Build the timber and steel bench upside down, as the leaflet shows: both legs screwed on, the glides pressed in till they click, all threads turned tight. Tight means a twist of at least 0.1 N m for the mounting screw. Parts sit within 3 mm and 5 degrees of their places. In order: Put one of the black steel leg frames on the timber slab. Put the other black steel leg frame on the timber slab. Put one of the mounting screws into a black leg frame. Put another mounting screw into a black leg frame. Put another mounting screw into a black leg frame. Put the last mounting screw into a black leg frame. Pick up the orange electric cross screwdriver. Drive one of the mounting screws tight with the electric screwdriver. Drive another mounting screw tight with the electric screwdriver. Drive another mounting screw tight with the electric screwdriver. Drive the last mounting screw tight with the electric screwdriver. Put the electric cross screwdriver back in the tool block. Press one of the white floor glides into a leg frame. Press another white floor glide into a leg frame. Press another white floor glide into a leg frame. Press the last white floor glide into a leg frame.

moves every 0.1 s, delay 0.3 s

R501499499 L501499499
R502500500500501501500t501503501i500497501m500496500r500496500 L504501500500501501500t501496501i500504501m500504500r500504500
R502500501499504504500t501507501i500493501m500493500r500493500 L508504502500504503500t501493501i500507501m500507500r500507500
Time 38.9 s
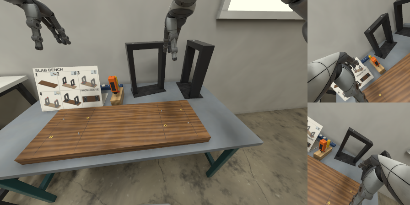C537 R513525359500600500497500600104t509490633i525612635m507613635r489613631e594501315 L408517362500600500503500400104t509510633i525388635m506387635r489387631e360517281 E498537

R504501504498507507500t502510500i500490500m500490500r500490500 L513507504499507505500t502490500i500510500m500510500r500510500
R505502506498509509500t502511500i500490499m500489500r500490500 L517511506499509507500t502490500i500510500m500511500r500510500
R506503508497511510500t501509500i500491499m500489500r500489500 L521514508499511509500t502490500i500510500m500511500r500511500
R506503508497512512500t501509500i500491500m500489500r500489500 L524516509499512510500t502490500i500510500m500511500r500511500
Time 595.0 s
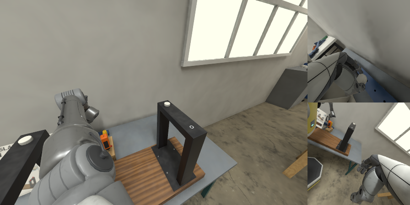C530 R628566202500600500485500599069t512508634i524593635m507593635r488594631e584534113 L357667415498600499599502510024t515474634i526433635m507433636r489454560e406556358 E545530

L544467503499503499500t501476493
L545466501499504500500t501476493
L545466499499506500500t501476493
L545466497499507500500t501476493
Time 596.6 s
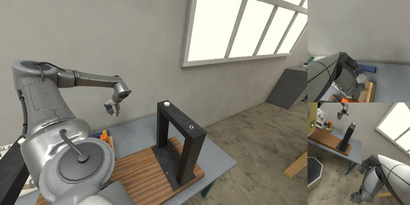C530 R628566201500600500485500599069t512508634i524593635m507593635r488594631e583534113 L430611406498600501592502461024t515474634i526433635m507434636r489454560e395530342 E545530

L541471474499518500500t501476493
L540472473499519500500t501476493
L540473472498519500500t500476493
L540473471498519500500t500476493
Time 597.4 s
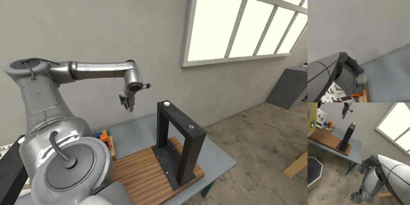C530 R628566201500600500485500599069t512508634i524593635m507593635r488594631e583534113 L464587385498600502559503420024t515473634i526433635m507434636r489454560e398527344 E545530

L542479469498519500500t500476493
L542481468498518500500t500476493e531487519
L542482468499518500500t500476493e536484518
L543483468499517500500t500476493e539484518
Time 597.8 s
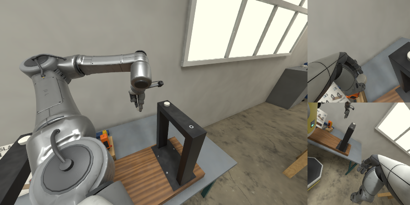C530 R628566202500600500485500599069t512508634i524593635m507593635r488594631e583534113 L482577372498600503535503406024t515473634i526433635m507434636r489454560e407524352 E545530

L544485468499517500500t500476493e544484517
L545487468499516500500t500476493
L545489469498515500500t500476493
L546491470498513500500t500476493
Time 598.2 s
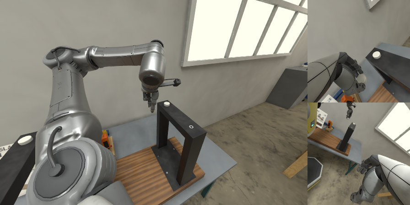C530 R628566201500600500485500599069t512508634i524593635m507593635r488594631e583534113 L500569359498600503511503401024t515473634i526433635m507433636r489454560e424517359 E545530

L546493471499512499500t500476493
L544495473499511499500t500476493e553487503
L539497477499509500500t500476493e545486499
L530498482499506500500t500476493e534485495
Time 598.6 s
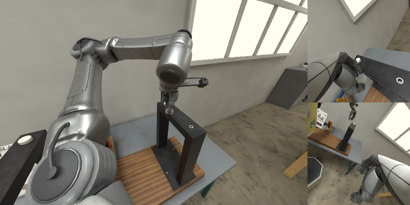C530 R628566201500600500485500599069t512508634i524593635m507593635r488594631e583534113 L520565347498600503490502401024t515473634i526433635m507434636r489454560e447511364 E545530

L520498488500504499500t500476493e522488494
L511499493500503499500t500476493e512494497
Lt500476493
Lt500476493
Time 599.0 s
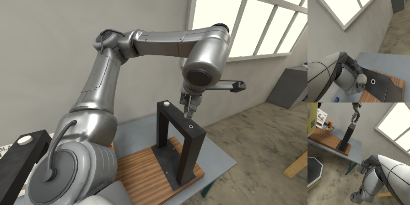C530 R628566201500600500485500599069t512508634i524593635m507593635r488594631e582534113 L535564338498600502479502402024t515473634i526433635m507434636r489454560e462505362 E545530

Lt500476493
Lt500476493
Lt500476493
Lt499476493
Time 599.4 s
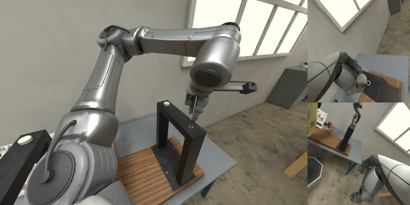C530 R628566201500600500485500599069t512508634i524593635m507593635r488594631e583534113 L538564337499600502477502403024t515473634i526433635m507434636r489454560e463505362 E545530

L498500500t499476493i499510497
Lt499476493
Lt499476493
Lt499476493
Lt499476493
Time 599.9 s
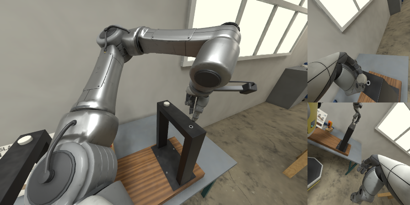C530 R628566201500600500485500599069t512508634i524593635m507593635r488594631e583534113 L538564337499600502477502403024t515473634i526433635m507433636r489454560e463505362 E545530

L498500501t499476493
L498504501t499476493
L498510502t499476493
L498516503t499476493
L498519503t499476493
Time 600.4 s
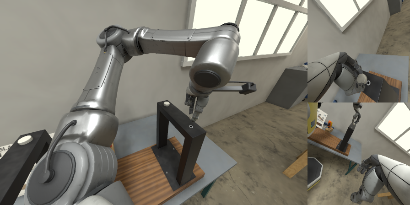C530 R628566201500600500485500599069t512508634i524593635m507593635r488594631e583534113 L537564337499600502477502403024t515473634i527433635m507433636r489454560e463505362 E545530

L498516502t499476493
L498512501t500476493
L499509500t500476493
L499506500t500476493
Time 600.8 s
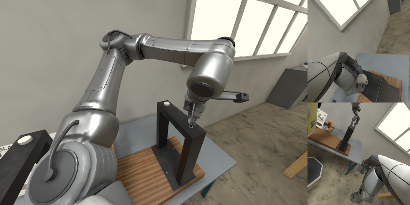C530 R628566201500600500485500599069t512508634i524593635m507593635r488594631e583534113 L537572338499600502477502403024t515473634i527433635m507433636r489454560e464508364 E545530

L498503500t500476493
L498501500t500476493
Lt500476493
Lt500476493
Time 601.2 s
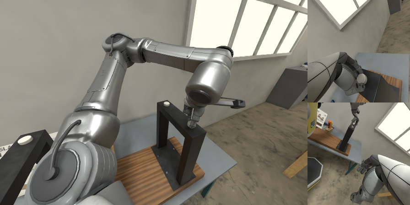C530 R628566201500600500485500599069t512508634i524593635m507593635r488594631e583534113 L537575338499600502477502403024t515473634i527433635m508433636r489454560e465509365 E545530

Lt500482495i498508497m499509496
Lt500494499i499503499m500503499
Lt500501500i500499500m500499500
hold
Li500499500m500499500
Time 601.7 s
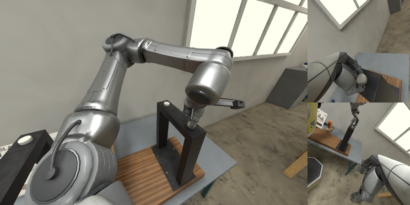C530 R628566201500600500485500599069t512508634i524593635m507593635r488594631e583534113 L537575338499600502477502403025t515474634i527432635m507433636r489454560e465510365 E545530

Lt500500499i500499500m500499500
Lt500502500i500497500m500497500
Lt499506500i500491500m500492499r500501503
Lt499508500i499489500m500488499r500502506
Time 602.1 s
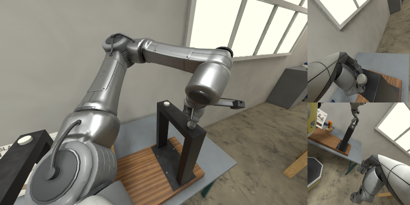C530 R628566201500600500485500599069t512508634i524593635m507593635r488594631e583534113 L537575338499600502477502403029t514476634i527431635m508431636r489454560e465509365 E545530

Lt499505500r500502508
Lt500501500r500502507
Lt500498500m499498500r500501505
Lt500497500
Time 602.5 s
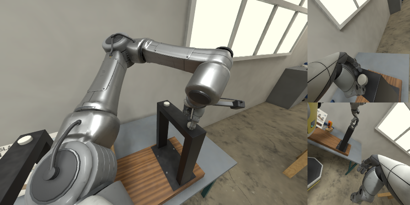C530 R628566201500600500485500599069t512508634i524593635m507593635r488594631e583534113 L537575338499600502477502403046t513483634i526420635m508420635r489456566e465509365 E545530

hold
L498498500
L498493500
L499488501
L500490505
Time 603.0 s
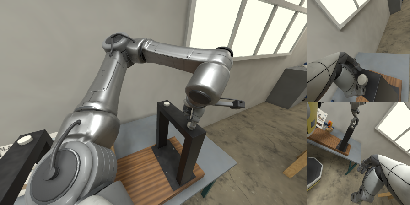C530 R628566201500600500485500599069t512508634i524593635m507593635r488594631e583534113 L537575338499600502477502403045t514480634i526419635m507418635r489457571e465509365 E545530

L502496509
L503500513
L504502514
L502502510
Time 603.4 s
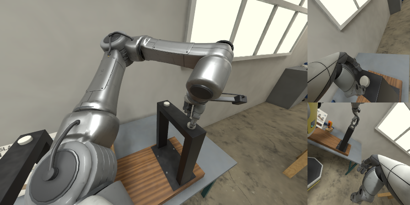C530 R628566201500600500485499599069t512508634i524593635m507593635r488594631e583534113 L538571339499600502477502403045t514480634i526419635m507418635r489457571e464509364 E545530

L500502505
hold
hold
hold
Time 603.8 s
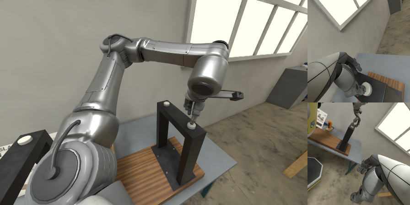C530 R628566201500600500485500599069t512508634i524593635m507593635r488594631e583534113 L540572344499600502477502403045t514480634i526419635m507418635r489457571e462510365 E545530

hold
L498501500
L498504500
L498506500
L498507500
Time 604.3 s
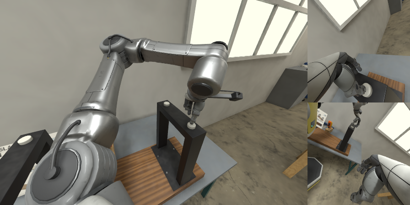C530 R628566201500600500485500599069t512508634i524593635m507593635r488594631e583534113 L540573344499600502477502403045t514480634i526419635m507418635r489457571e463511365 E545530

L499508501
L499508501
L499509501
L499510501t500501501
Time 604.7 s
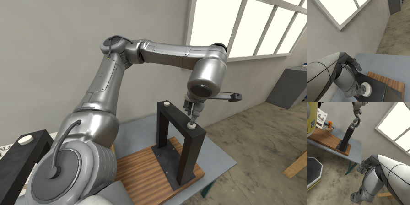C530 R628566202500600501485499599069t512508634i524593635m507593635r488594631e583534113 L540574344499600502477501403044t514479634i526419635m507418635r489457571e463511366 E545530

hold
L499510501t500502501
hold
hold
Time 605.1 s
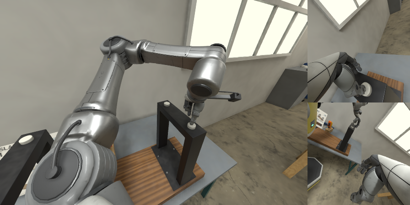C530 R628566202500600501485499599069t512508634i524593635m507593635r488594631e583534113 L540574345499600500477500403044t514479634i526419635m507418635r489457571e463512366 E545530

hold
Lt499503501
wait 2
L499499501501500500500t499508501i500496500m500496500
L499496500502500500500t498512501i500492500m500493500
L499487497503500499500t498512500i500491500m500492500
L501477492t499505499
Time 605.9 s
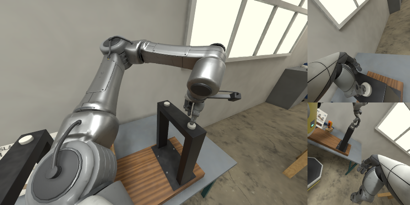C530 R628566202500600500485500599069t512508634i524593635m507593635r488594631e583534113 L540573345498600499477499403047t513481634i526418635m507417635r489457571e462512366 E545530

L509471483501502499500t500500499m500497500
L517471474500505500500
L522472470500506500500
L524474468500506500500
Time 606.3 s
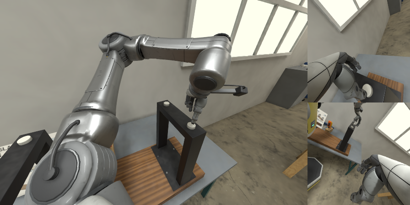C530 R628566201500600500485500599069t512508634i524593635m507593635r488594631e583534113 L542565341500600502476502403065t512491634i526409635m507410635r489457571e465508364 E545530

L524477466499507500500e530481483
L524479465499508499500e525474477
L524482465499508499500e525477477
L524485465499509499500e528486481
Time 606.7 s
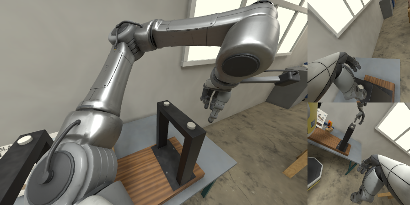C530 R628566201500600500485500599069t512508634i524593635m507593635r488594631e582534113 L552554327499600502467501406064t512490634i526409635m507409635r489457571e477500357 E545530

L523489469499508499500e527492485
L519492474499507499500
L513495481499506499500
L508496487499504499500
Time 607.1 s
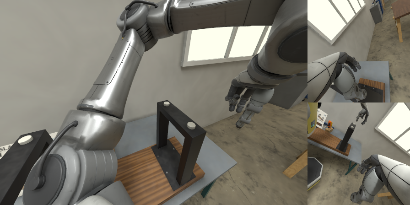C530 R628566202500600500485500599069t512508634i524593635m507593635r488594631e583534113 L563548313500600501455501411064t512490634i526409635m507409635r489457571e489492349 E545530

L503498493
hold
hold
hold
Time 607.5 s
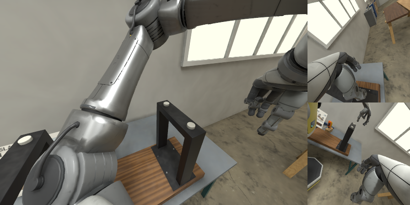C530 R627566202500600500485500599069t512508634i524593635m507593635r488594631e582534113 L568546306500600500450500413064t512490634i526409635m507409635r489457571e494492346 E545530

hold
L498499500
L498499501
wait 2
L498499500
hold
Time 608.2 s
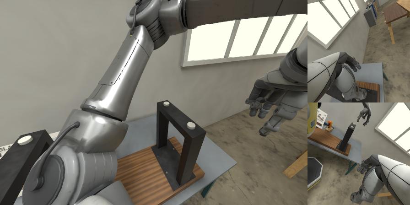C530 R628566202500600500485500599069t512508634i524593635m507593635r488594631e582534113 L568546306500600500450500413064t512490634i526409635m507409635r489457571e494492346 E545530

hold
hold
hold
hold
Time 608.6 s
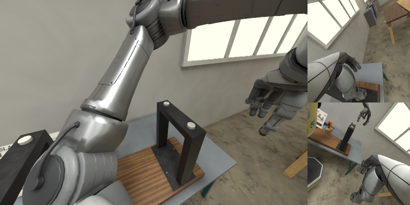C530 R628566202500600500485500599069t512508634i524593635m507593635r488594631e582534113 L568546306500600500450500413064t512490634i526409635m507409635r489457571e494492346 E545530

hold
hold
hold
hold
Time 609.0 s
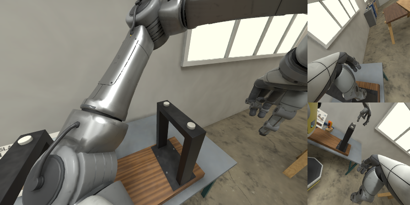C530 R628566202500600500485500599069t512508634i524593635m507593635r488594631e583534113 L568546306500600500450500413064t512490634i526409635m507409635r489457571e494492346 E545530

done
